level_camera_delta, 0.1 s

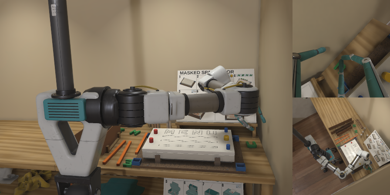R 467 493 1243, 49 84 -22, -87 49 -3, 37, tips 0 -61 199, 6 3 200, -6 4 200. Base. Camera 609, -2 25 97, 100 6 0

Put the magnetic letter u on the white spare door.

R493528522517507530499i499500499m500500500 B500500500
